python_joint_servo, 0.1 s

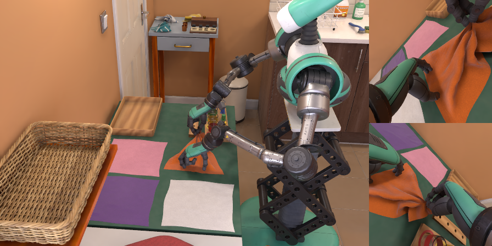R joints 58 22 -77 107 23 -82 67, 452 47 860, -1 0 -100, 98 21 -1, 0, tips 17 47 121, 24 56 125, 3 50 122, -10 43 56, -22 42 51. L joints 14 53 -34 117 26 -58 37, 449 211 795, 0 0 -100, -98 18 0, 66, tips 15 -7 124, 23 -87 125, 6 -87 126, -10 -40 66, -22 -39 60. Torso joints 276. Base. Camera 362 1499 1782, 9 -85 -52, -99 -10 1
right.servo_j([1.008, 0.387, -1.336, 1.866, 0.398, -1.436, 1.163])
right.gripper.move(0.000)
right.move_thumb(0.017, 0.047, 0.121)
right.move_index(0.024, 0.056, 0.125)
right.move_middle(0.003, 0.050, 0.122)
right.move_ring(-0.010, 0.043, 0.056)
right.move_little(-0.022, 0.042, 0.051)
left.servo_j([0.238, 0.926, -0.586, 2.045, 0.461, -1.020, 0.643])
left.gripper.move(0.066)
left.move_thumb(0.015, -0.007, 0.124)
left.move_index(0.023, -0.087, 0.125)
left.move_middle(0.006, -0.087, 0.126)
left.move_ring(-0.010, -0.040, 0.066)
left.move_little(-0.022, -0.039, 0.060)
torso.move(0.276)
base.move(0.000, 0.000, 0.000)

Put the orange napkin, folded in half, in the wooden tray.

right.servo_j([1.009, 0.386, -1.336, 1.864, 0.398, -1.435, 1.163])
right.move_thumb(0.019, 0.070, 0.108)
right.move_index(0.020, 0.041, 0.118)
right.move_middle(0.005, 0.042, 0.117)
right.move_ring(-0.011, 0.043, 0.056)
right.move_little(-0.021, 0.042, 0.051)
left.servo_j([0.233, 0.921, -0.590, 2.036, 0.453, -1.011, 0.643])
left.move_thumb(0.015, -0.006, 0.124)
left.move_index(0.023, -0.088, 0.125)
left.move_middle(0.006, -0.088, 0.126)
left.move_little(-0.021, -0.040, 0.060)
